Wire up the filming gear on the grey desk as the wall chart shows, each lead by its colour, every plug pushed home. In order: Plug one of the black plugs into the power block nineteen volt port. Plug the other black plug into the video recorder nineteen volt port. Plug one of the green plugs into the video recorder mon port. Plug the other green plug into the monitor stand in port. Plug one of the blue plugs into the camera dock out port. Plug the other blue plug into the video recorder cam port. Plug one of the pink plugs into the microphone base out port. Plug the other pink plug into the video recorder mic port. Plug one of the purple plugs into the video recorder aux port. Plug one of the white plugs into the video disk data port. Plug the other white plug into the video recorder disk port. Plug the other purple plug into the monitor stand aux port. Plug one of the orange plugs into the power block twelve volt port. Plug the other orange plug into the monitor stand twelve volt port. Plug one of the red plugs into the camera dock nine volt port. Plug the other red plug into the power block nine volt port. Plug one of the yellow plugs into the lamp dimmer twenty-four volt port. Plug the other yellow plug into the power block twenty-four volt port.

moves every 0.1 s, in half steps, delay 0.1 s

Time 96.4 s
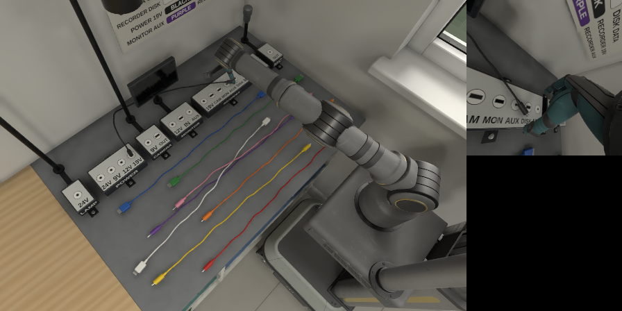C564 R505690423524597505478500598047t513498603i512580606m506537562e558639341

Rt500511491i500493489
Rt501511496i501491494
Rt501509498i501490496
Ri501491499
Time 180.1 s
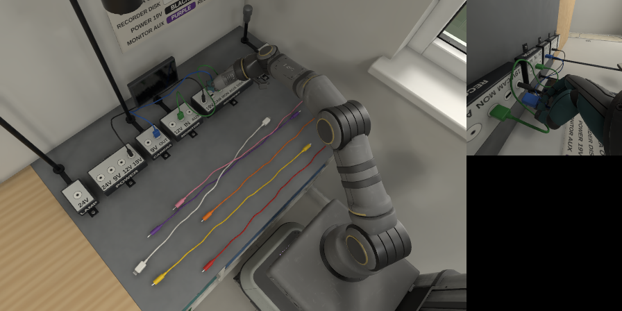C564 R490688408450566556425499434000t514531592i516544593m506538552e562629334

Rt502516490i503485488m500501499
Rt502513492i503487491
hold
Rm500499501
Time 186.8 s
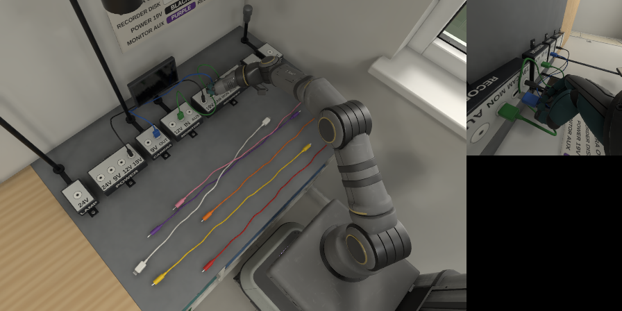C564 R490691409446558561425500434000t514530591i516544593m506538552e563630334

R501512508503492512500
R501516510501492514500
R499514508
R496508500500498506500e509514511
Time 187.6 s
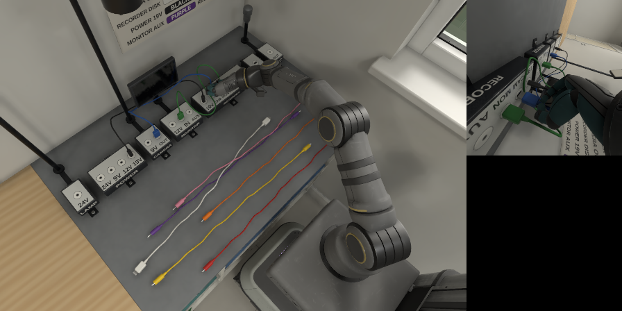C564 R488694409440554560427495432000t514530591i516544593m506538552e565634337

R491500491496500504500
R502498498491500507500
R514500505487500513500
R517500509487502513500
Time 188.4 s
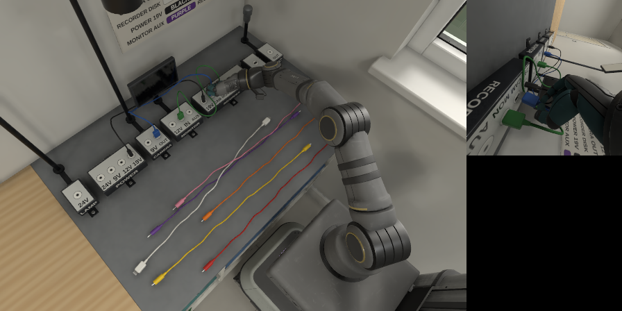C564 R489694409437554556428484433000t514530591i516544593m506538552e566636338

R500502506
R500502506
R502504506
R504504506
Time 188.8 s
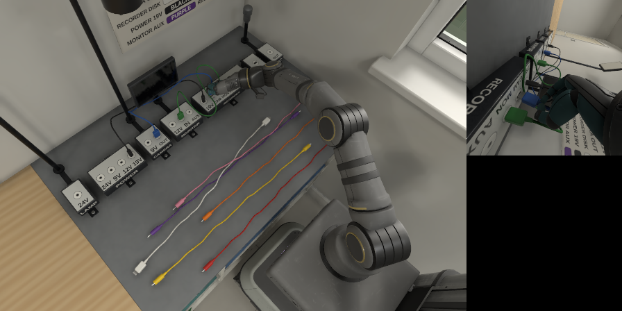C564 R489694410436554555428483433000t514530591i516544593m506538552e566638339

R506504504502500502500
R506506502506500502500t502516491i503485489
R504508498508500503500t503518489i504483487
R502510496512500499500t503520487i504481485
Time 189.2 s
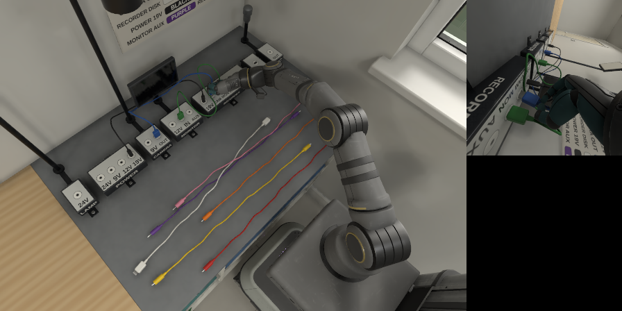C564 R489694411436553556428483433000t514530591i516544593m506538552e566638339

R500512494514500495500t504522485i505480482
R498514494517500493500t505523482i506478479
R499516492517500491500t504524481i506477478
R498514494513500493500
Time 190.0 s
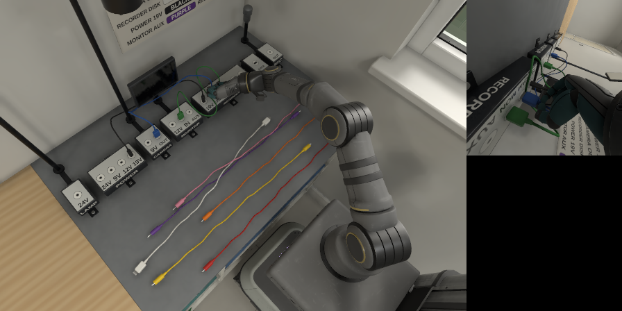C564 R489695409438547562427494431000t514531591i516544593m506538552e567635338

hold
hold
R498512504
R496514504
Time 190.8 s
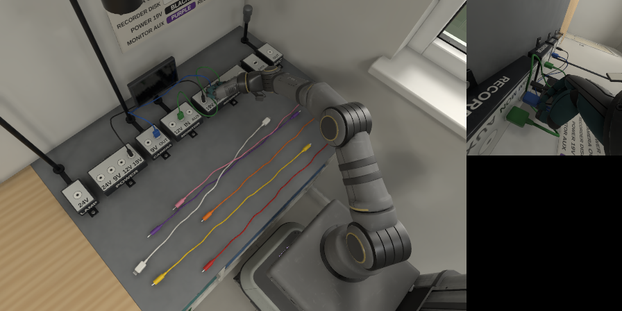C564 R488696410438547562427495431000t513532591i515545594m506538552e566635338

R502524502
hold
hold
hold
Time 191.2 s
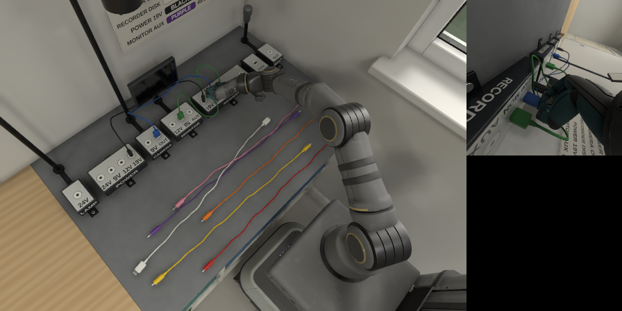C564 R488697410438548562427495431000t512532591i515545594m506538552e566636338

R500516502
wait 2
R500508500t506523483i506476479
R498500500t505517488i505482484m500500502
R498498500t503505496i502495493m499499505
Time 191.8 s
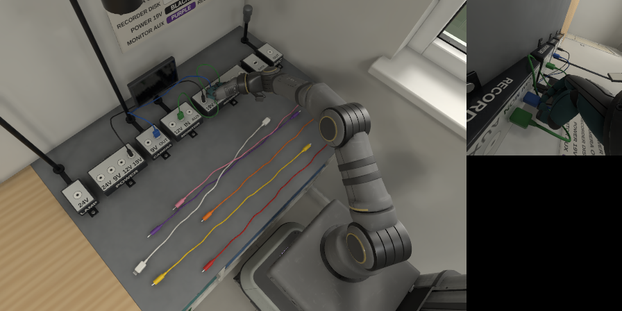C564 R489697410438548562427495431000t512532591i515545594m506538552e566636338

R498496500t502496500i500506497m499498507
Rt502495500i499507498m499499508
R500494500t502495500i499508499
Rt501496500i499504500m500500502
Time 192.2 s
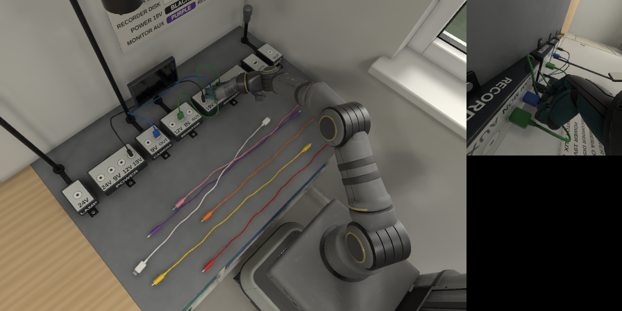C564 R488696410439549562427495431000t514530590i516548591m505536559e566635338

Rt500499500i500501500m500501501
R500498500
hold
hold
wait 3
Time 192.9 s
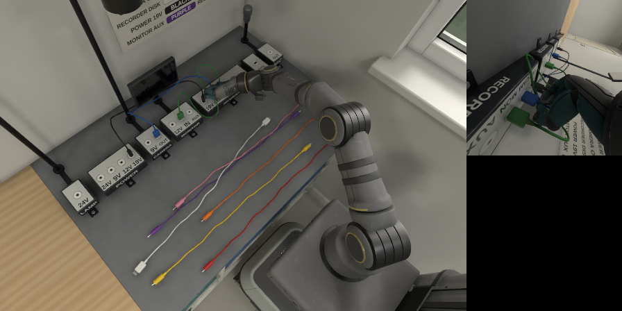C564 R488696409438549562427495431005t515527590i515552591m505537562e566635338

hold
hold
hold
R500500498
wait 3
R511488491t499497500i499503500
R522474480t499495500i499504500
R537450465i499504500
R546428455
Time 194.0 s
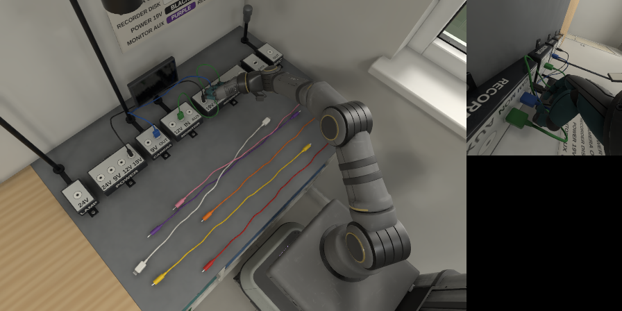C564 R489695408438549562427496431008t514525590i515554591m505537562e566633337

R554404452494504500500
R564390455486510499500
R585400469476520496500
R606424484470528496500
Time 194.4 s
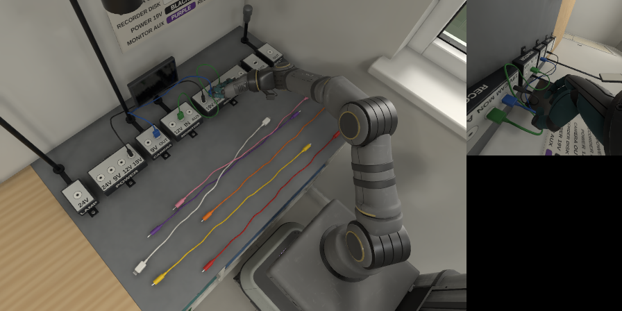C564 R497683402440550562426494433012t514522590i514557591m505537562e571619330

R614458501464534493500
R609484513462538493500
R597500520462542493500
R586508523464544493500
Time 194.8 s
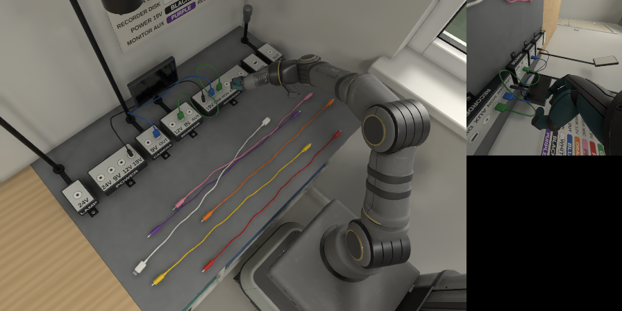C564 R513674400451561562416486447012t514522590i514557591m505537562e577609321

R576512522467544491500
R571512522467544491500
R567512519469544492500
R563512519471546492500
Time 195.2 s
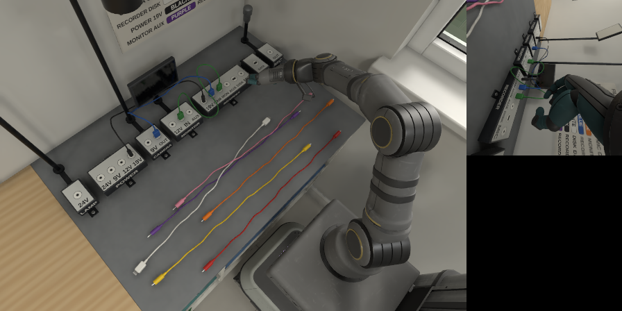C564 R526676403467574559406482470012t514522590i514557591m505537562e578607318

R563512519471548492500
R561512519473548492500
R561512519473548492500
R561512519474548494500
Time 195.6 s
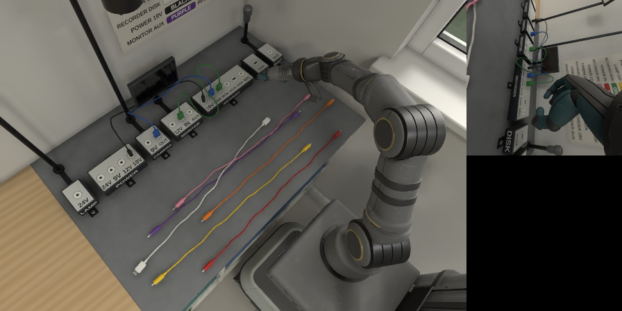C564 R536678405484584552402483496012t514522590i514557591m505537562e578605316

R561512519474550494500
R565512521476550494500
R567514521476550494500
R572516524478550494500
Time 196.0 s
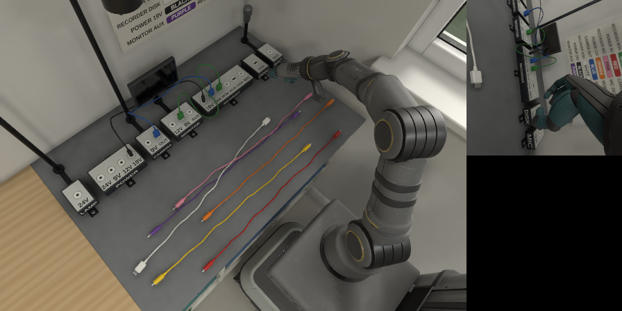C564 R546680408498590543404487523012t514522590i514557591m505537562e578605315

R578518524478552496500
R588522527480552496500e501508514
R600534530480552498500
R608548533482550499500
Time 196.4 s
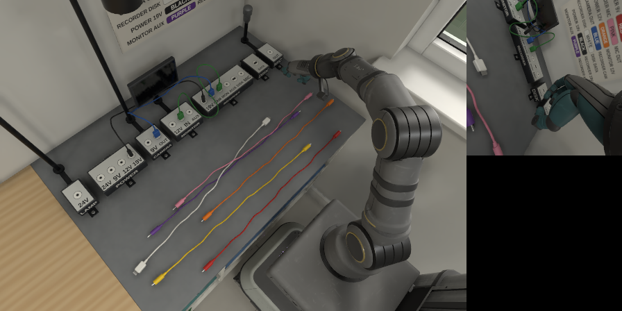C564 R557683411510595531413494549012t514522590i514557591m505537562e577606315

R596564528484542499500
R575574522490532499500
R545572514494520500500
R524562506
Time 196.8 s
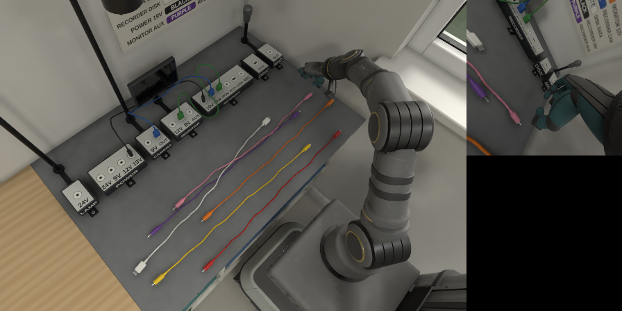C564 R572691414516597519427499568012t514522590i514557591m505537562e578609321

R510540503
hold
hold
hold
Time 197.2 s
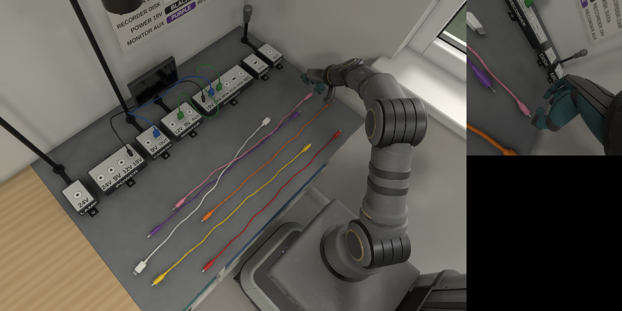C564 R576699415517597517430500571012t514522590i514557591m505537562e578612324

R498500500
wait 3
R500516502
R502532504500502500500
R502552504
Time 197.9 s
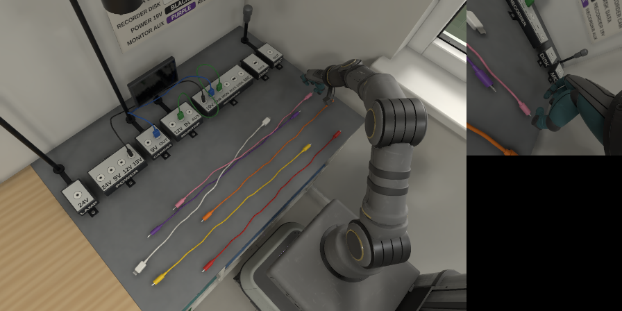C564 R575699415517597517430500571012t514522590i514557591m505537562e578612325

R502564504500504500500
R502562502
R500556502e514524523
R500542502e515518517
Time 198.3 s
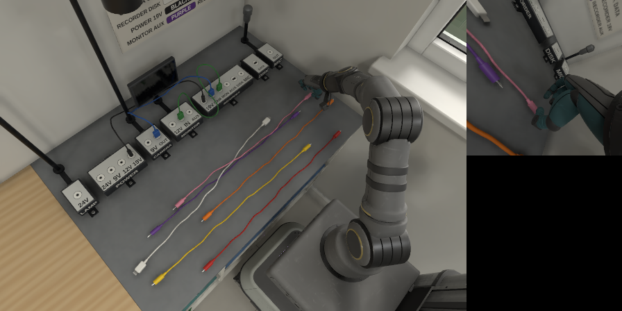C564 R576708416517597517431500572012t514522590i514557591m505537562e579616328

R500532500e511514513
Re508508507
hold
hold
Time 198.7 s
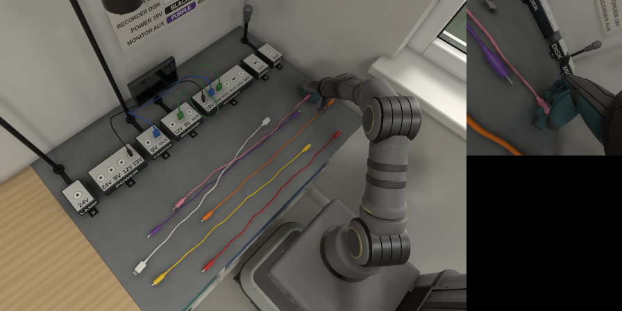C564 R576714416517597517431500573012t514522590i514557591m505537562e581618330

hold
hold
Rt501505500i501495500
hold
hold
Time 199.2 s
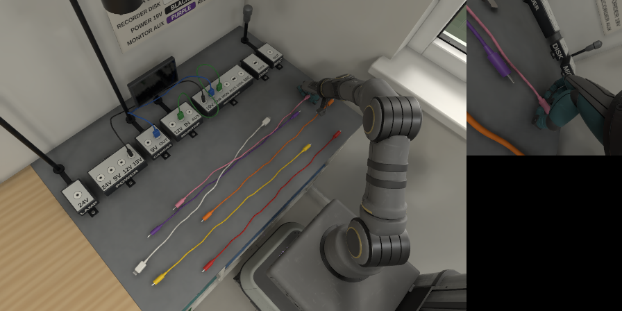C564 R576714416517597517431500573009t514524590i515555592m505537562e581618331

Ri500495500
Ri500495500
Rt500501500i500495500
Ri500499500
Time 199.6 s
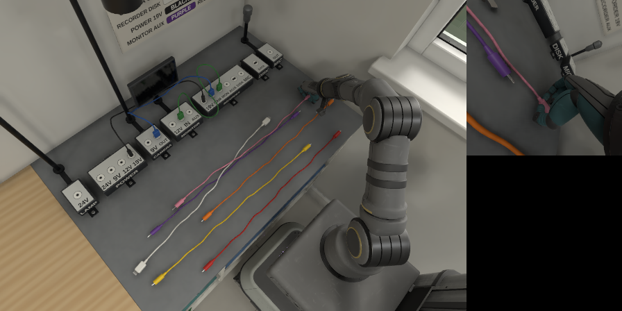C564 R576714416517597517431500573004t515527590i515550592m505537562e581618331

Rt500500499i500498499
Rt500502498i501497498m500500497
hold
R500496500t501504499i501496498
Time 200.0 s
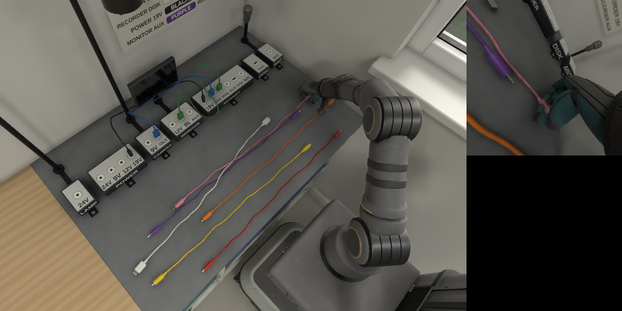C564 R576714416517597517431500573003t515527590i515548591m505537561e581618330

R500492500m500500497
R500480500
R498468500m500500497
R498446500t500503499m500500497
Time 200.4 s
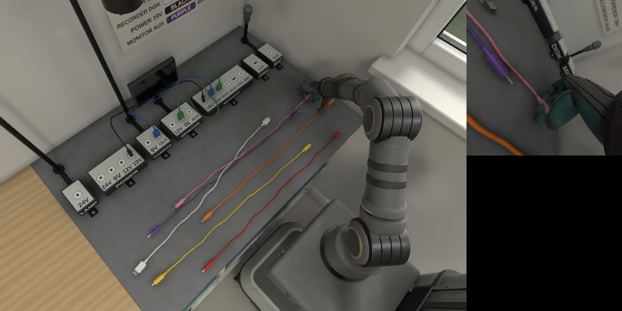C564 R576713416517597517431500573002t515527590i516548591m505537557e581618330

R500422500
R500406502
R500406500
R500424500
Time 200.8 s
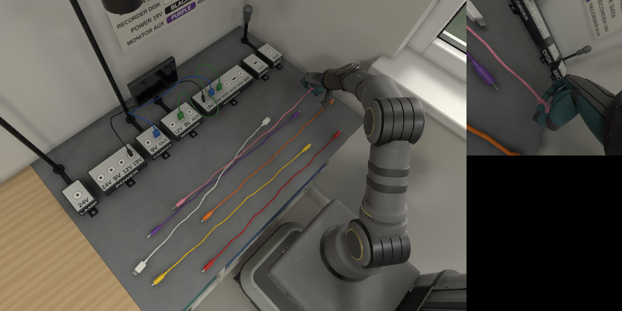C564 R576702416517597517431500573002t515527590i516548591m505537555e579614326

R500446500
R500468500
hold
hold
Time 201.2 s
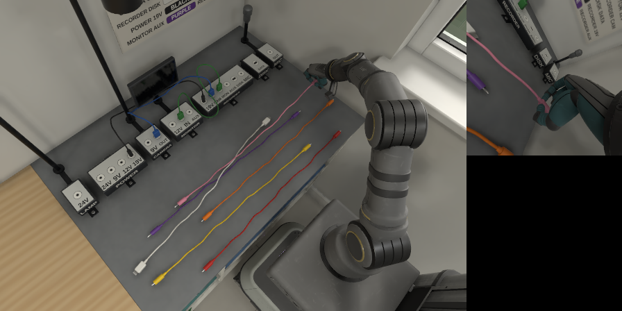C564 R576693416517597517431500573002t515527590i516548591m505537555e577611323

hold
hold
R498486506500502502500t501506498i501494498
R495472510500504506500t501513493i502488493
R491454515501510516500t503520488i504482487
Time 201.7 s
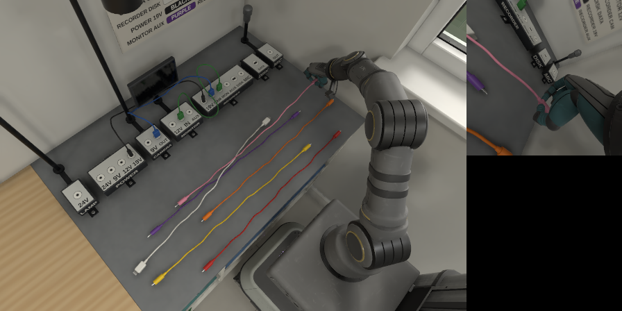C564 R576692416517597517432499573002t515528590i516548592m505537555e577610322

R486448521500514524500t503522485i504480484m500501499
R482448529501520534500t503522486i504479484
R479454532501522540500i505479484m500501498
R477462536503526544500
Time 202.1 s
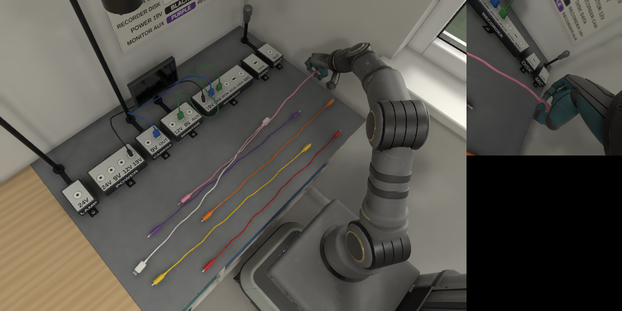C564 R573685419506598516438491578001t515529590i516547592m505538554e577610322

R477470536502526546500
R479480534502528546500
R479484532502526548500e525510514
R482490531502528548500
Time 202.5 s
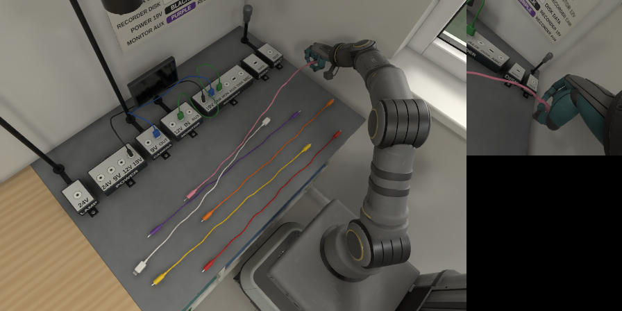C564 R569680425485597518453477585001t515529590i515547592m505538553e579611323

R484492529502528548500
R484494527500528548500
R484496525500528546500
R484498525500526546500
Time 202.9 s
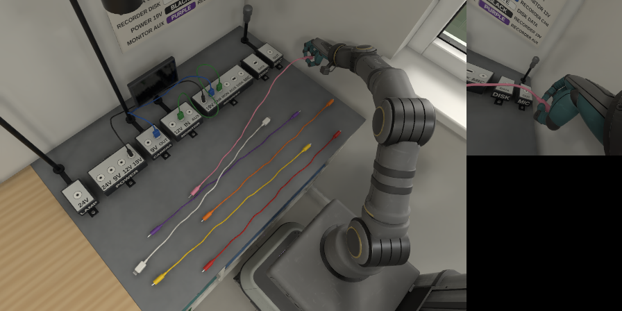C564 R566679429465591522473467590001t515529590i515547592m505538553e583613325

R484500523500528546500
R484500523500528546500
R486500523500528546500
R484502523500528546500
